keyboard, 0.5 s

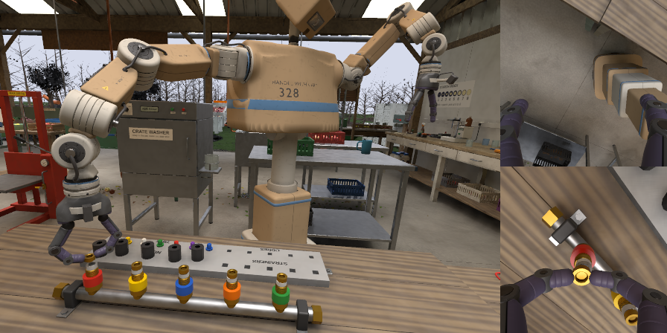R -323 324 472, 0 100 0, 76 0 65, 15, tips 0 -18 130, 0 13 130. L 602 14 903, 0 100 0, -90 0 -44, 126, tips 0 75 146, 0 -74 147. Base. Camera 1275, 1 23 97, 100 -4 0

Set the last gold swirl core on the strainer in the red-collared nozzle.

R> d2 f10 x14 thumb 0 -3 3 index 0 6 6
